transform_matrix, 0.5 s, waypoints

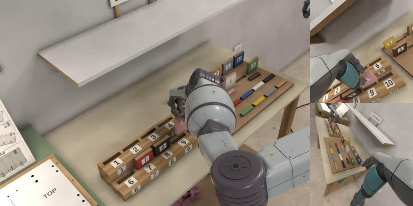R 507 -531 1081, 0 0 -100, 83 55 1, 119, tips 21 -14 152, 30 130 154, 6 130 155. L 710 286 932, 2 1 -100, -99 12 -2, 10, tips 21 -43 153, 30 -73 154, 6 -73 155. Base. Camera 98 1066 1824, 53 -55 -64, -75 -66 -7
right matrix: -0.550 0.835 0.004 0.507 0.835 0.550 0.004 -0.531 0.001 0.006 -1.000 1.081; gripper: 0.119; thumb: 0.021 -0.014 0.152; index: 0.030 0.130 0.154; middle: 0.006 0.130 0.155
left matrix: -0.117 -0.993 0.018 0.710 -0.993 0.117 0.011 0.286 -0.014 -0.017 -1.000 0.932; gripper: 0.010; thumb: 0.021 -0.043 0.153; index: 0.030 -0.073 0.154; middle: 0.006 -0.073 0.155
base: 0.000 0.000 0.000

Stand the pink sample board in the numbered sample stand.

right matrix: -0.542 0.840 0.002 0.507 0.840 0.542 0.002 -0.531 0.000 0.002 -1.000 1.080
left matrix: -0.108 -0.994 0.027 0.718 -0.994 0.108 0.009 0.307 -0.012 -0.025 -1.000 0.901; gripper: 0.000; thumb: 0.023 -0.059 0.148; index: 0.029 -0.063 0.151; middle: 0.006 -0.068 0.153
base: 0.001 0.001 0.001
